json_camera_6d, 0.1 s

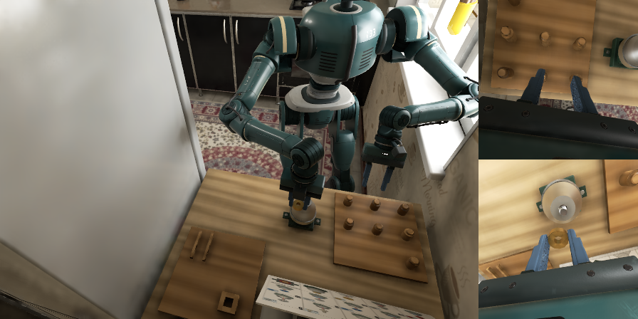R 174 129 806, 6 69 72, 94 21 -28, 31. L 415 77 848, -11 93 34, -94 -21 28, 43. Base. Camera 820, -6 -68 -73
{"right": {"position": [0.174, 0.129, 0.806], "rotation": [0.344, -0.693, 0.634, 0.937, 0.212, -0.276], "gripper": 0.031}, "left": {"position": [0.415, 0.077, 0.848], "rotation": [-0.333, 0.287, -0.898, -0.937, -0.210, 0.280], "gripper": 0.043}, "base": [0.000, 0.000, 0.000]}

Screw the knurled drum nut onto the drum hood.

{"right": {"position": [0.197, 0.117, 0.805], "rotation": [-0.085, -0.718, 0.690, 0.994, -0.104, 0.014], "gripper": 0.021}, "left": {"position": [0.415, 0.077, 0.848], "rotation": [-0.332, 0.287, -0.898, -0.937, -0.211, 0.279], "gripper": 0.043}, "base": [0.000, 0.000, 0.000]}
